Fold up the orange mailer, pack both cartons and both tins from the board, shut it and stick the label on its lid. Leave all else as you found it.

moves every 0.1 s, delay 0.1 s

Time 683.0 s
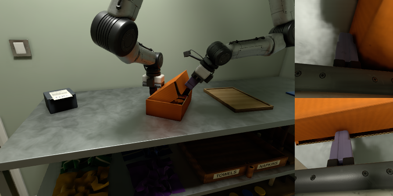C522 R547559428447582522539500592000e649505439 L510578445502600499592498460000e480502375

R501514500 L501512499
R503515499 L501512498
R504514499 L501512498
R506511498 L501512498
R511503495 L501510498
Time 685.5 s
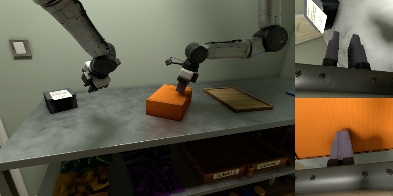C522 R539564432475596511537499593000e631509439 L442552407449567555552574458022e453459332

R496481501500477493500 L446513500514508518504
R499487501501473495500e490503527 L454523509513507516500
R499489501501473496500 L462527513511506514500
R497489502502473496500 L478518511507504509500
R497489501502473496500 L493506505
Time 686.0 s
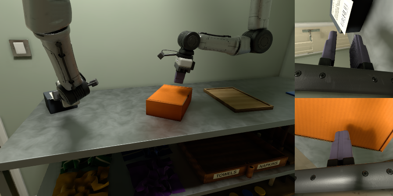C522 R537554433485599503494497600000e624511450 L417562409443536574522593472026e459472337

R498489500501473496500
R498490501501475497500
R499493501501484498500
hold
hold
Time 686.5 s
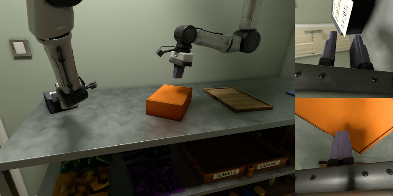C522 R536550434490599500455495589000e618512460 L416562409443534575521594473026e460475339

hold
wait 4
L500499500
hold
L500500500
hold
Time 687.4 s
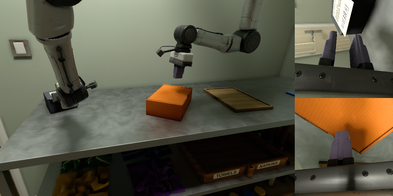C522 R536550433490599500456495590000e617512460 L416562409443534575521594473026e460474339

L498504506500499500500
L495510515
L492513522500499500497
L491511522500499500500
L490508519500499500494
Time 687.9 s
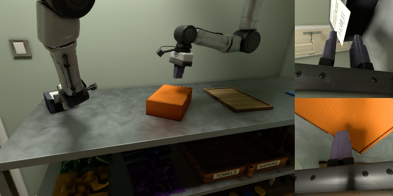C522 R536550433490599500456495590000e617512460 L414566416442534574521594473026e461479344

L489505517
L490502512500500500490
L495499505
L499497500499500500489
L500497499
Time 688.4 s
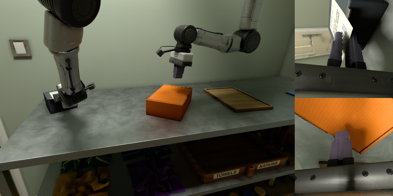C522 R536550433490599500456495590000e617512460 L410568422442534574521594473006e461483351

L500497500
hold
hold
hold
R491498504500490499500 L501483499
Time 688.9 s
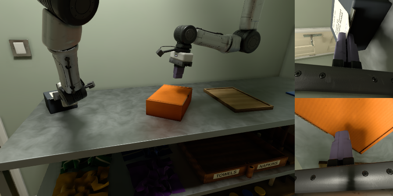C522 R536550433490599500456495590000e618512460 L410566423441534574521594473000e460482350

R482496507501480497500 L502465499
R477495509501477497500 L505456499500500499500
R479495508501477496500 L513460501500499500500e490471477
R480495510501477496500 L535475504500496500500e499484482
R479495510501477497500 L555490505500494500500
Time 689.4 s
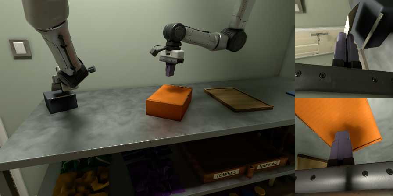C522 R526548437495600499427497568000e605510468 L414549423440535572521594473000e456471340

R480496510501477497500 L567499505500493499500
R481496508501478497500 L567501505500493499500
R487497505501486498500 L564501506500493500500
L565501506500493500500
R501500500 L566501505500493500500e534527501
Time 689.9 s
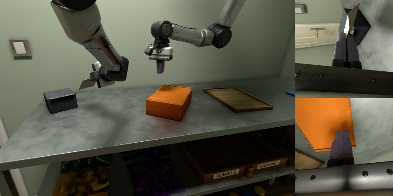C522 R517546441500600500408500539000e591506476 L448548425432536564526593476000e466477334

L565501505500493500500e537527503
L564501506501493500500e542528504
L565501505500493499500e546527505
L565501505500493499500e549525507
L565501505500493500500e552523510
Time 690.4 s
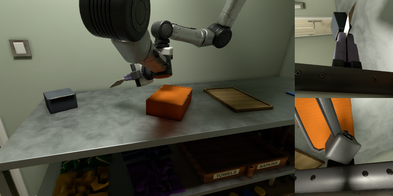C522 R517546441500600500408500540000e591506476 L484548428424537554530593479000e488492336

L565501505500493500500
L565501505500493500500
L564501505500493500500
L565501505500493499500
L565500505499493499500e552507520
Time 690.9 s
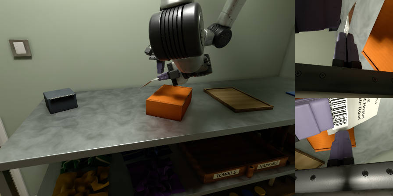C522 R517546441500600500408500540000e591506476 L519548431418537543533593483000e518502342

L560500505499494500500
L536500504500496500500
L512501501
hold
hold
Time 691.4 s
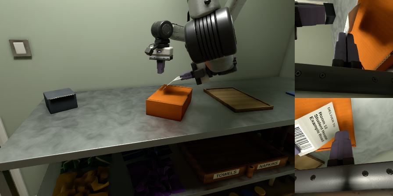C522 R517546441500600500408500540000e591506476 L539548432415537536534593485000e537504350

hold
hold
R502507500 L498510501
R504514500 L497520501
R504519499 L498522501500501500500
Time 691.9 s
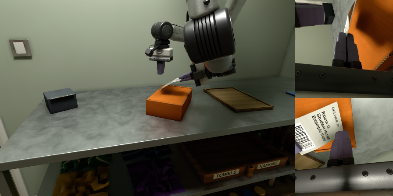C522 R518548441500600500408500540000e591506476 L539551432415537537534593485000e537504351

R502522499 L500519501
R502524499 L502517499
R502525499 L504516498
R502525499 L504516498
R501523499 L504515498
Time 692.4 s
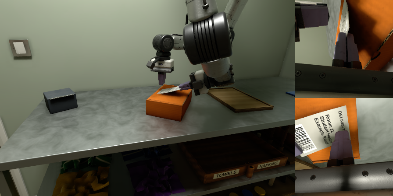C522 R519560441501600500408500540000e593507474 L540561432415537537534593485000e538505355

R500519500 L503510499
R500515500
R500511500
R501508500 L501500500500500500510
R500505500
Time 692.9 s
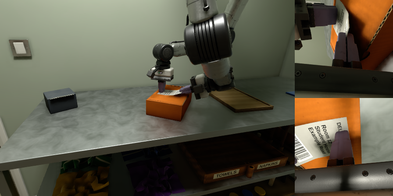C522 R520568441500600500408500540000e593507472 L540565432415537537534593485000e539506357

hold
hold
hold
L499499499
hold
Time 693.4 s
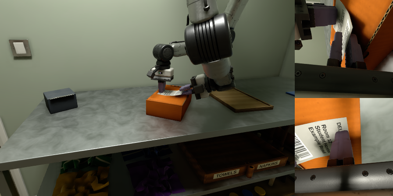C522 R520569441500600500408500540000e593507472 L541565432415537537534593485010e539506357

hold
hold
L512496494
L524494489500500500503
L530500487
L526510489500500500490
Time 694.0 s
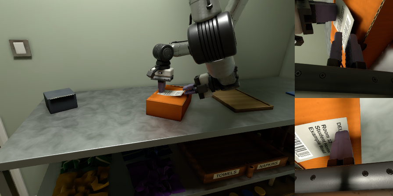C522 R519569441500600500408500540000e593507472 L546563429415537537534593485010e542505356

L514522494
R502504499 L500530499
R510505495 L491525503
R520505491 L490515504
R528505488 L495507502
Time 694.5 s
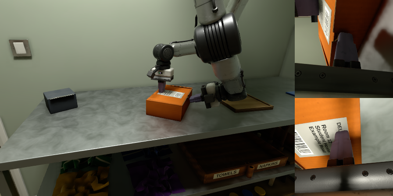C522 R520569441499600500408499540000e594508472 L551574427415537538534593485000e547506363

R529506488
R528506488
R529506487
R530506487
R530506487
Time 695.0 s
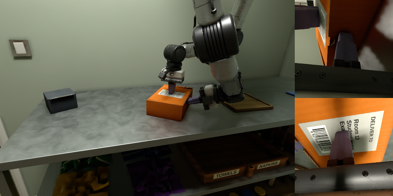C522 R532569435498600501408498540000e605509471 L550575427415537537534593485000e546506364

R530506487
R529506488
R520506492
R511506496
hold
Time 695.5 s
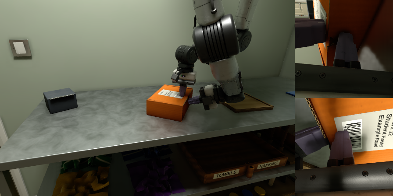C522 R543569430498600501408498540000e613510471 L550575427415537537534593485000e546506364

hold
R504484502499500498510 L511493493499500499510
R502463509499500498522 L522484484499500498515
R503456521 L521476476497500493500
R509461530500501499540 L509472473495500490527
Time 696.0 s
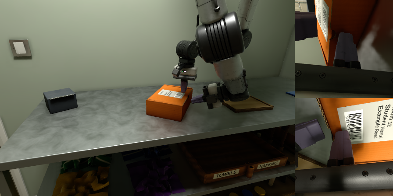C522 R544562432499600500408499540000e614510473 L555572424416539537536592484000e548504361

R513464534 L503470471495500489500
R513467532 L503469471495500488535e487483457
R509480521 L503469472495500488500
R503493508 L502472473495500489500
L501483482497500493500
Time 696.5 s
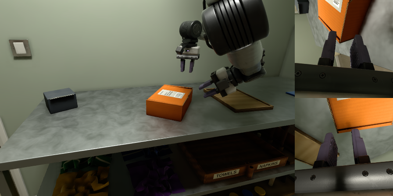C522 R549545447500600500409500540032e621506484 L558556410426559533554581476032e543496337

L500494494
hold
L500500500
hold
hold
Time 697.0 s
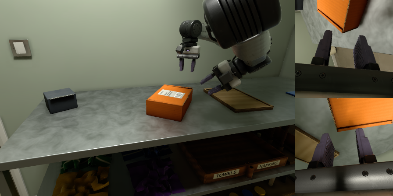C522 R549545447500600500409500540040e621506485 L558552405430565531559576474040e542492332

hold
hold
R499500501
hold
R500500500
hold
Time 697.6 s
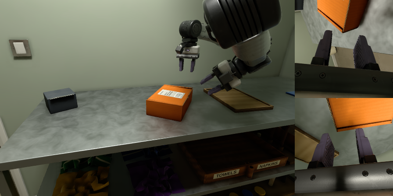C522 R549545447500600500409500540040e621506485 L558552405430564531559576474040e542492332

hold
hold
hold
hold
hold
